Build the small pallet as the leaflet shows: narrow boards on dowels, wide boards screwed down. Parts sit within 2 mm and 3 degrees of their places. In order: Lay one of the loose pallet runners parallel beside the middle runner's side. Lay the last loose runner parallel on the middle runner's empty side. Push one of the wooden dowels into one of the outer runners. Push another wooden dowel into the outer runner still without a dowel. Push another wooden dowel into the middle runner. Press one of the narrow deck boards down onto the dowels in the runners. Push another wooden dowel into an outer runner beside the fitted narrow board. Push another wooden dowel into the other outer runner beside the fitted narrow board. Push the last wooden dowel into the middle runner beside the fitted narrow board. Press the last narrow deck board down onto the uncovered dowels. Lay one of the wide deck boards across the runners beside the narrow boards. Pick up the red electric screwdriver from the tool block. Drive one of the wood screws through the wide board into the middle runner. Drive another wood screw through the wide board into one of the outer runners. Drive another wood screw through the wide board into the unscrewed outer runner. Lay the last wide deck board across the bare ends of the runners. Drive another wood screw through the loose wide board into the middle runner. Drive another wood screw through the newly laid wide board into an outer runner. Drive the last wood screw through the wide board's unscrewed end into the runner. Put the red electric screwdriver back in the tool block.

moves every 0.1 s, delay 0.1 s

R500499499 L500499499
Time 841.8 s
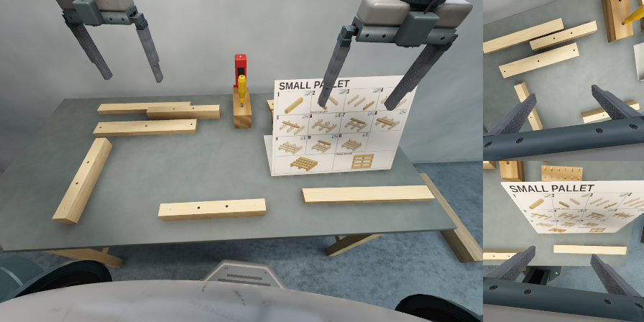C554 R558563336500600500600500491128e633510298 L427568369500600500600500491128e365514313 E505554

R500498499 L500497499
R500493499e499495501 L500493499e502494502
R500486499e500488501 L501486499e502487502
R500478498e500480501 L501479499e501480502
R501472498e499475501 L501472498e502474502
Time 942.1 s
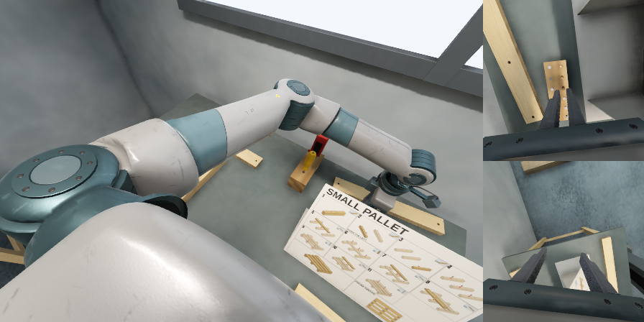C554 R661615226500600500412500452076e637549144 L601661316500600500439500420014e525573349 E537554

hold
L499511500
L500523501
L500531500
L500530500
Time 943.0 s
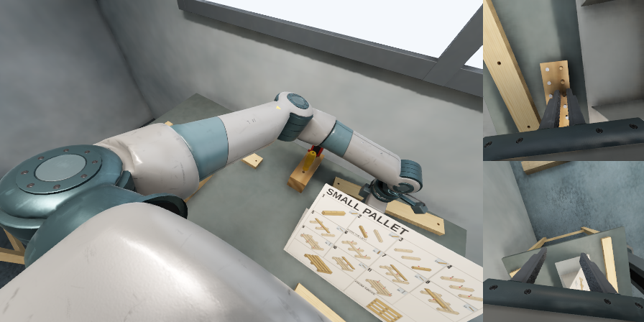C554 R661615226500600500412500452076e637549144 L602672316500600500439500420014e525580346 E537554

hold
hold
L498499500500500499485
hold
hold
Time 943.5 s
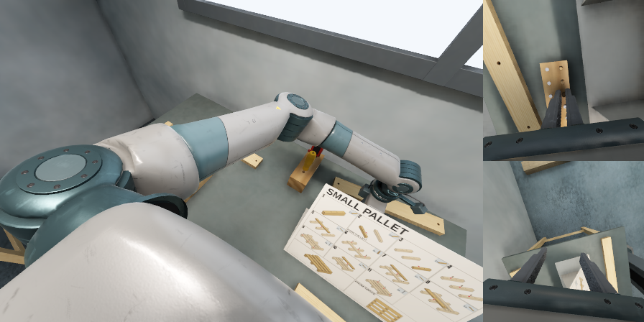C554 R661615226500600500412500452076e637549144 L602672316500600500439500420007e525580346 E537554

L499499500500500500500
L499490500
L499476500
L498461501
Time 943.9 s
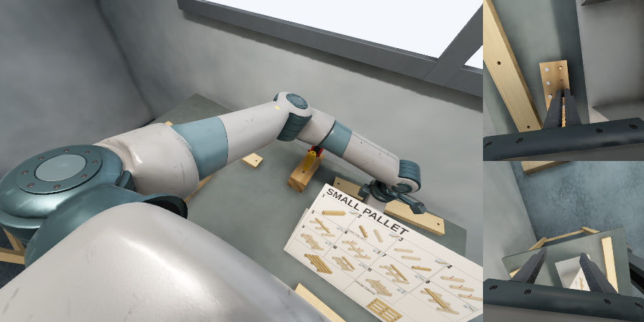C554 R661615226500600500412500452076e637549144 L602672316501600500439500420006e525580346 E537554

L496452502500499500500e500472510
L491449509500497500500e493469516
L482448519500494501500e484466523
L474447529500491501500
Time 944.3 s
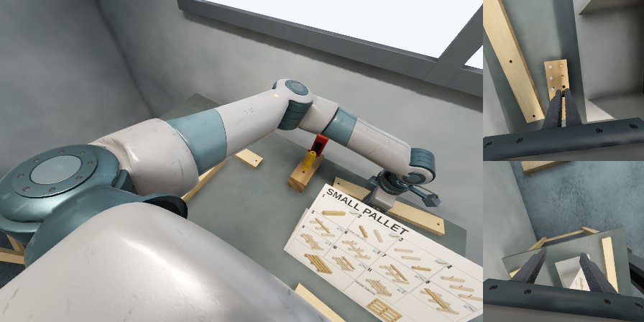C554 R661615226500600500412500452076e637549144 L601658317501600500440500420007e524572350 E537554

L468447535500489501500
L465447538500488500500
L464447539500487500500
L462449539500487500500
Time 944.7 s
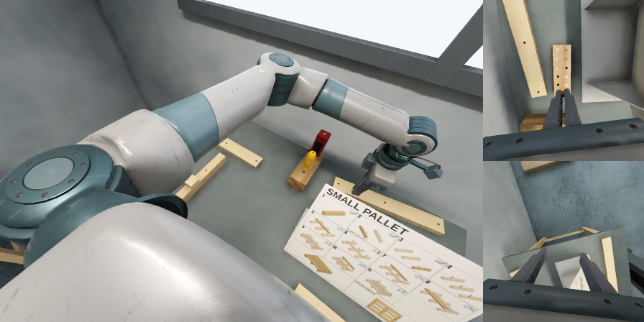C554 R661615226500600500412500452076e637549144 L592642327501600500449501414006e514561360 E537554

L459453539500487501500e457470527
L452462538500487501500e452475526
L445473537500486501500e445483527
L438485534499486501500e439492526
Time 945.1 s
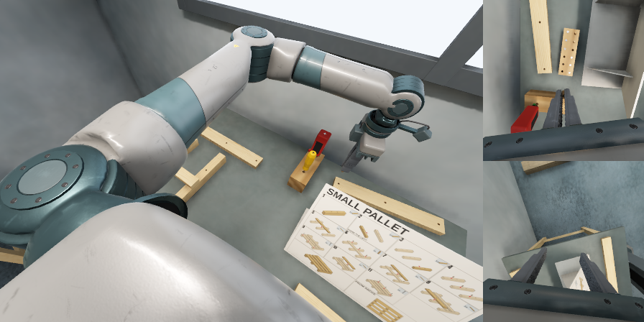C554 R661615226500600500412500452076e637549144 L580626340501600501463501407006e500551370 E537554

L433496532499486501500e436498523
L431504530500486501500e434501520
L431509528500487500500e432503516
L431511526500487500500
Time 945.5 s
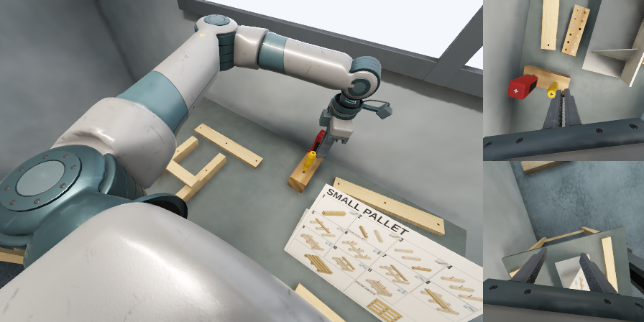C554 R661615226500600500412500452076e637549144 L560624351501600500478500402006e479549378 E537554

L431512526500487500500
L431512526500487501500
L431513526500487501500
L431512526500488501500
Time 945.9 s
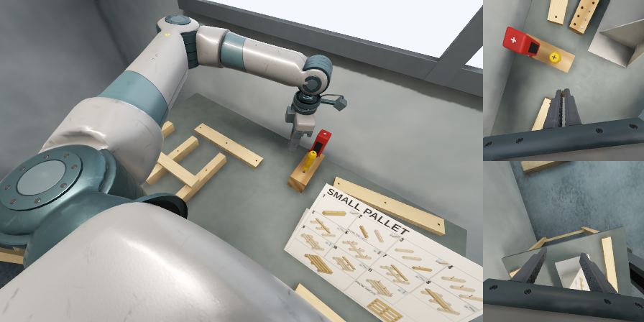C554 R661615226500600500412500452076e638549144 L541627358501600500491501400006e456551381 E537554

L431513526500488500500e428503493
L431512526500487500500
L431512526500487500500
L431512526500487500500
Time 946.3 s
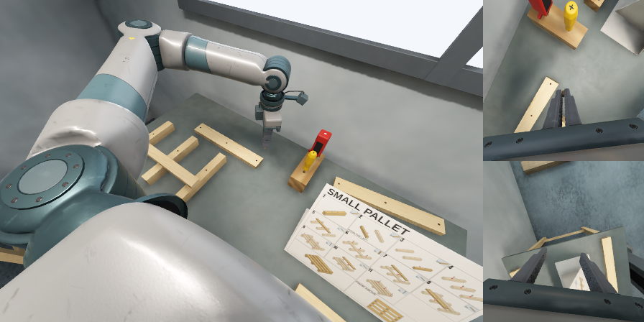C554 R661615226500600500412500452076e638549144 L517631368501600501506500400006e432552379 E537554

L430513526500487501500
L430513526500487501500
L431512526500487500500
L431512526500487500500e443498471
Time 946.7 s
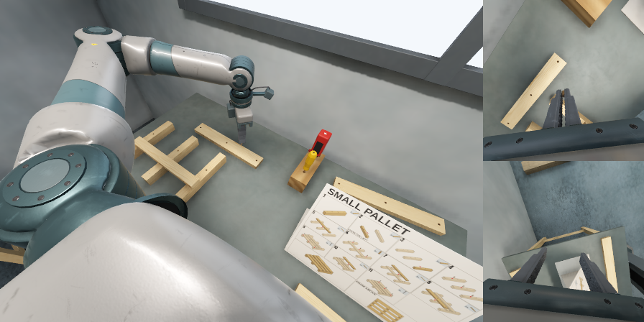C554 R661615226500600500412500452076e638549144 L495635377500600500521500402006e410554373 E537554

L431512526500488500500
L431512526500488500500
L431513526500487501500
L431513526500487501500
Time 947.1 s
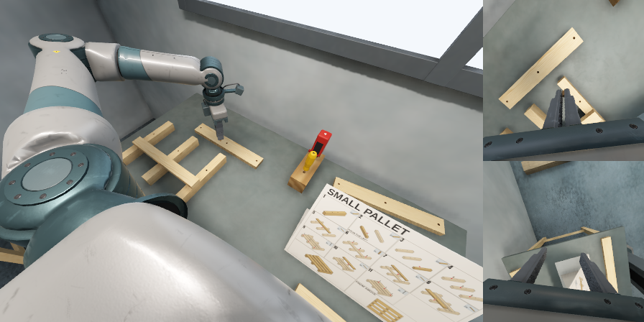C554 R661615226500600500412500452076e638549144 L476639384501600500533500406006e392554363 E537554

L432512526501487501500
L432512526501487500500
L432512525501487500500
L431512526501487500500
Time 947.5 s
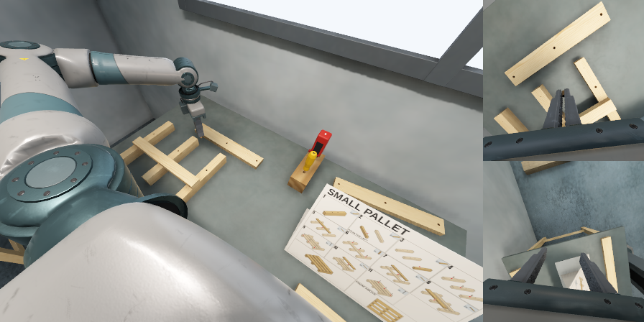C554 R661615226500600500412500452076e638549144 L451645394500600500548500412006e380554353 E537554

L431512526500488500500
L431512526500488500500
L431512526500487501500
L431512526501487501500
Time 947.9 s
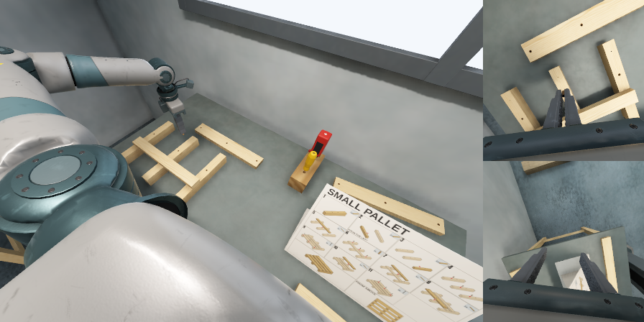C554 R662615226500600500412500452076e638549144 L429649403501600499560499420006e373553346 E537554

L432512526501487501500
L432512526501487500500
L431512525501487500500
L436513524501488501500
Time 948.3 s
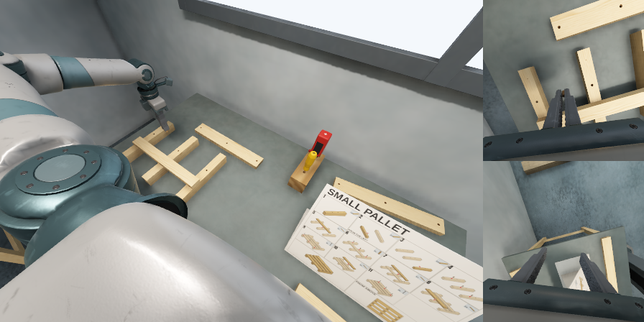C554 R662615226500600500412500452076e639549144 L410653410501600499569499428006e370552343 E537554

L445516520501490501500
L461515515501493501500
L477510508
hold
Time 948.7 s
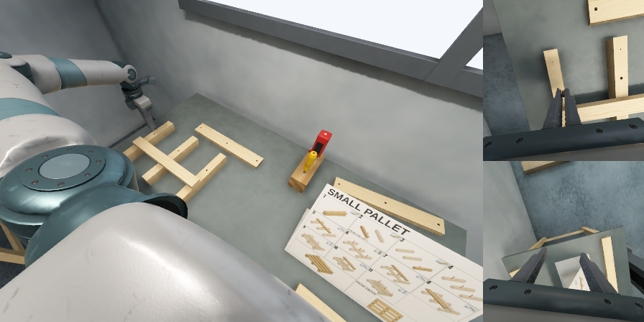C554 R662615226500600500412500452076e639549144 L389658418501600500579499438006e371553344 E537554

hold
L499499499
hold
L500501499
L501509499
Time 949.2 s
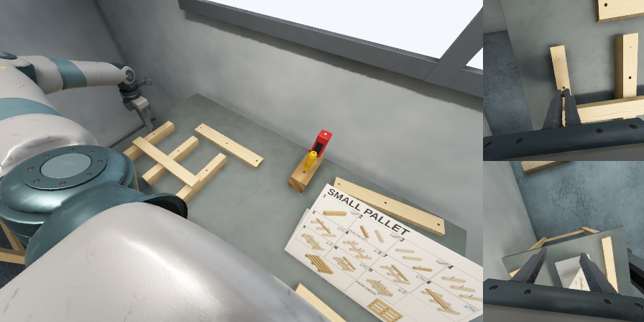C554 R662615226500600500412500452076e639549144 L386659419500600500579500439006e372554345 E537554

L501518500
L501519500
L500515500
L500511499
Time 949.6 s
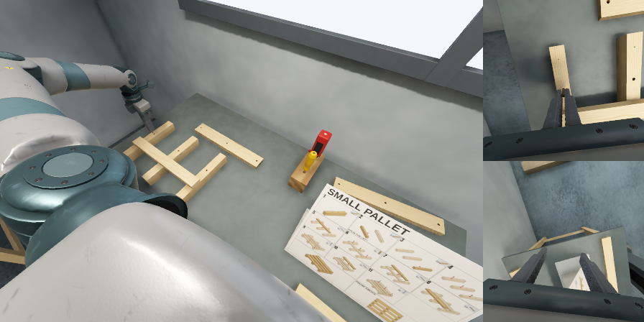C554 R662615226500600500412500452076e639549144 L387664420500600500579500439006e373555346 E537554

L500509499
hold
hold
hold
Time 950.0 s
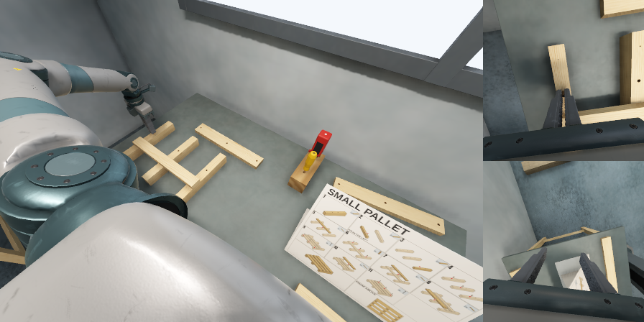C554 R662615226500600500412500452076e639549144 L387667420500600500579500439006e374556347 E537554

hold
L499502499500500500510
hold
L499499499
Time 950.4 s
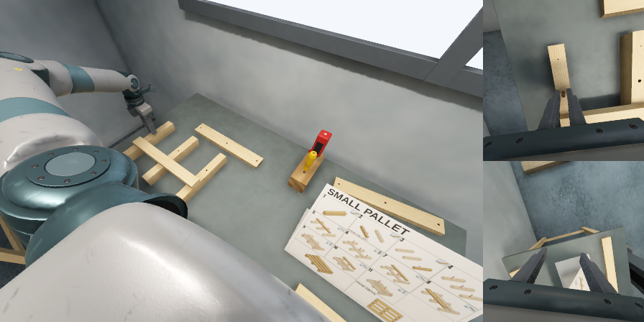C554 R662615226500600500412500452076e639549144 L387668420500600500579500439016e374556348 E537554

L500489499
L499481499
L495482503
L490489505
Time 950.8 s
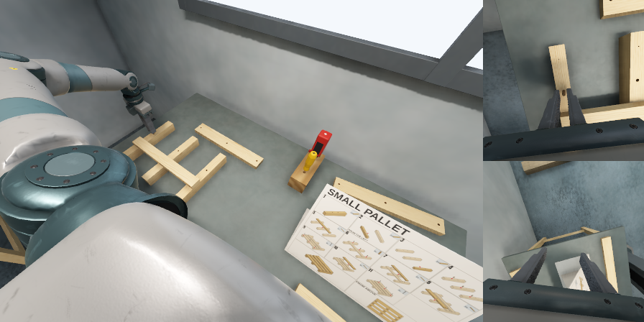C554 R662615226500600500412500452076e639549144 L387665420500600501579500439016e374555346 E537554

L491498506
L494505504
L498511501
L499515499
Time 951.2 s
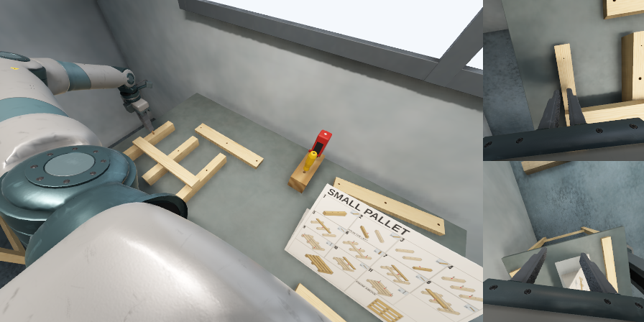C554 R662615226500600500412500452076e639549144 L384664421500600500579500439016e374556347 E537554

L500519499
L500523499
L499522499
hold
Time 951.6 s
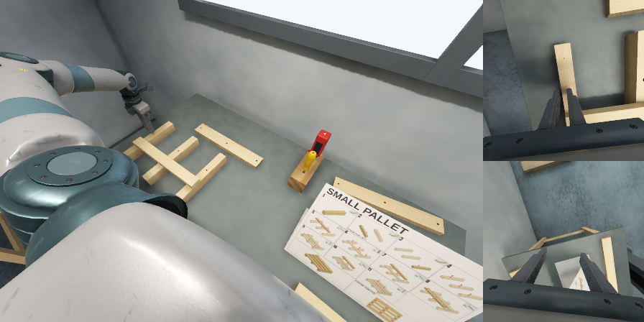C554 R661616226500600500412500452076e638549145 L383667423500600501580500439016e375557349 E537554

hold
hold
hold
L500499499
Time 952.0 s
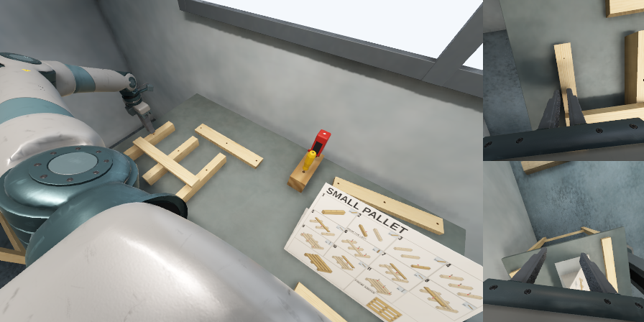C554 R661616227500600500412500452076e638549146 L383667423501600501580500439016e375558351 E537554

L502483499
L514468498500502500500
L529456495500505500500
L545454493500508500500
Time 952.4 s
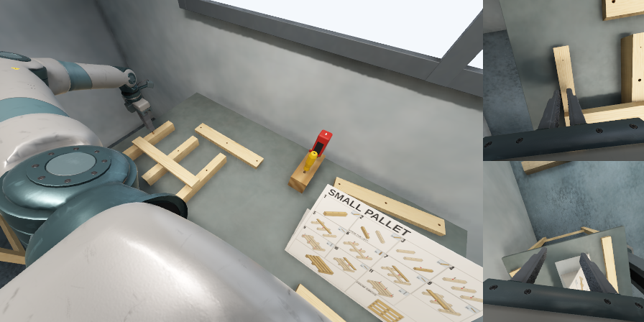C554 R662615226500600500412500452076e639549143 L387662421501600500579500438016e375556346 E537554

L555458492500510500500
L560462493500510500500
L562464494500510500500
L562465494500510500500
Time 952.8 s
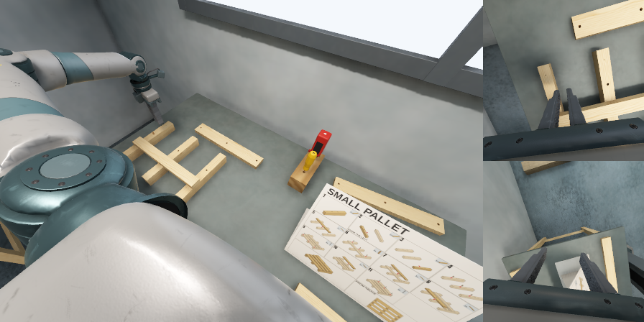C554 R662615226500600500412500452076e638549144 L401650420500600500573500432016e372553346 E537554

L562464494500511500500
L562464493500511500500
L563464493500511500500
L562465493500511500500e521499521
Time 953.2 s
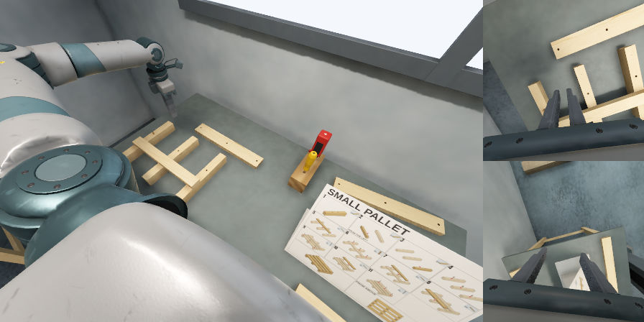C554 R662615226500600500412500452076e639549144 L424638418500600501563501422016e375553349 E537554

L562465493499511500500e524497524
L562465493499511500500
L562465493500511500500
L562464493500511499500
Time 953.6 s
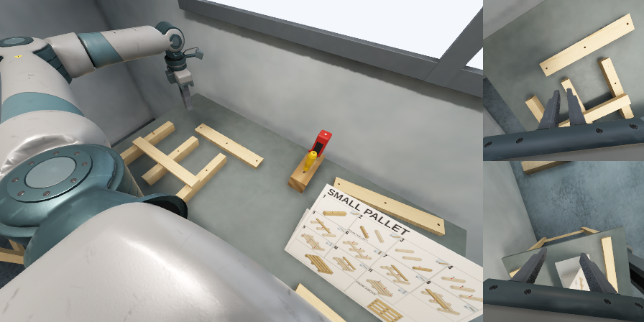C554 R661615226500600500412500452076e638549144 L444627416500600500553500415016e382552355 E537554

L562465492500511499500
L562465492500510500500
L562465493500510500500
L562464493500511500500e547490526
